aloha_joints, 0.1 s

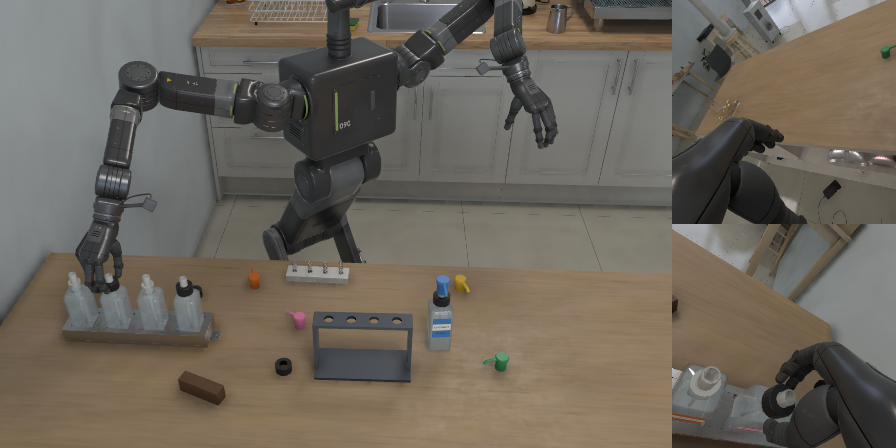R joints 68 128 -91 98 80 -38 35, 138 -739 1027, 0 1 -100, 58 -82 -1, 41, tips 15 19 124, 24 75 125, 6 75 126, -10 40 65, -22 39 57. L joints -16 124 28 125 90 -54 58, 405 275 1187, 0 0 -100, -100 0 0, 96, tips 15 12 123, 21 -106 124, 4 -106 125, -13 -107 122, -28 -104 102. Torso joints 374. Base. Camera 1427 -980 2014, -68 45 -57, 57 82 -2
[-0.275, 2.163, 0.484, 2.187, 1.573, -0.951, 1.016, 1.00, 0.015, 0.012, 0.123, 0.021, -0.106, 0.124, 0.004, -0.106, 0.125, -0.013, -0.107, 0.122, -0.028, -0.104, 0.102, 1.191, 2.233, -1.594, 1.704, 1.398, -0.656, 0.618, 0.43, 0.015, 0.019, 0.124, 0.024, 0.075, 0.125, 0.006, 0.075, 0.126, -0.010, 0.040, 0.065, -0.022, 0.039, 0.057, 0.374, 0.000, 0.000, 0.000]

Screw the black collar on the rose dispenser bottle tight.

[-0.272, 2.162, 0.484, 2.189, 1.575, -0.953, 1.016, 1.00, 0.015, 0.012, 0.123, 0.021, -0.106, 0.124, 0.004, -0.106, 0.125, -0.013, -0.107, 0.122, -0.028, -0.104, 0.102, 1.274, 2.239, -1.627, 1.613, 1.720, -0.632, 0.054, 0.43, 0.015, 0.019, 0.124, 0.024, 0.074, 0.125, 0.006, 0.075, 0.126, -0.010, 0.040, 0.065, -0.022, 0.039, 0.059, 0.374, 0.000, 0.000, 0.000]
